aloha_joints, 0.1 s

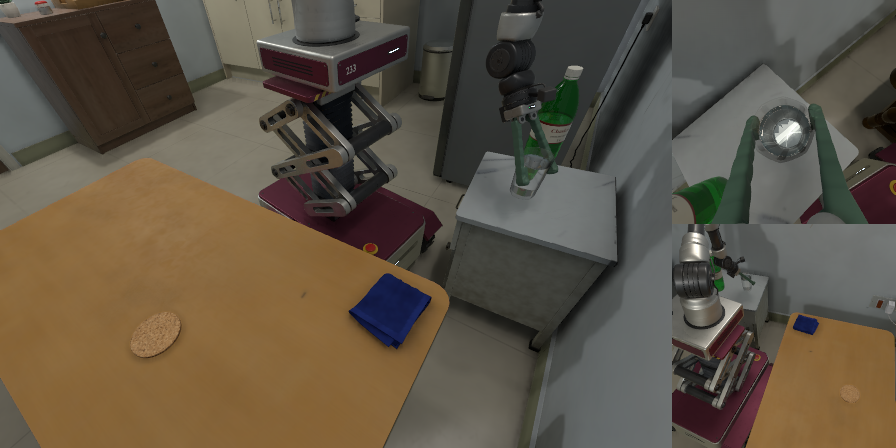R joints -30 67 -8 113 -140 31 9, 570 115 116, 55 -21 -81, -35 -94 0, 75. Torso joints 83. Camera 674 -610 554, -54 49 -68, 72 69 -8
[-0.532, 1.162, -0.146, 1.970, -2.440, 0.548, 0.159, 0.78, 0.083]

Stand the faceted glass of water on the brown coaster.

[-0.495, 1.161, -0.148, 1.974, -2.441, 0.547, 0.166, 0.68, 0.083]
